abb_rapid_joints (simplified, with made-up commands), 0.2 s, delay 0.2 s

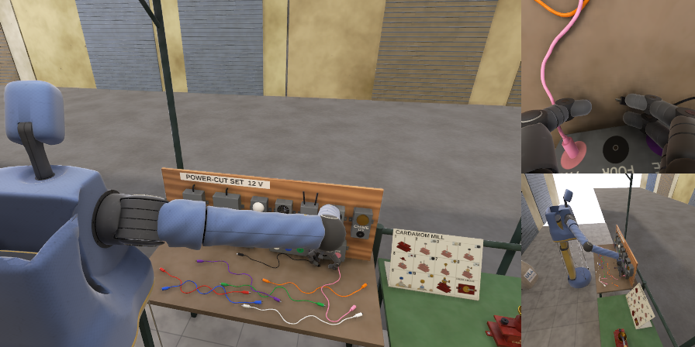R joints 50 70 -74 69 -57 -7 18, 682 -816 19, 13 -5 -99, 38 92 0, 49, tips 0 -37 160, 15 35 161, -15 35 161. Torso joints 911. Base. Camera -593 -644 1197, 88 11 -46, 11 -99 -1
MoveAbsJ [50.0,70.2,-73.6,69.0,-57.4,-6.8,17.5], v10, fine, tool0;
g_MoveTo 48.9;
Set_thumb [0.0,-36.6,159.8];
Set_index [15.2,34.8,160.8];
Set_middle [-15.2,34.7,161.1];
Set_torso [910.8];
Set_base [0.0,0.0,0.0];

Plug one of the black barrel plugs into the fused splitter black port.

MoveAbsJ [49.8,70.0,-73.6,68.7,-57.1,-6.7,17.3], v20, fine, tool0;
g_MoveTo 49.1;
Set_thumb [0.0,-36.7,159.8];
Set_index [15.2,35.1,160.9];
Set_middle [-15.2,35.1,161.2];
Set_base [0.2,-0.1,0.0];
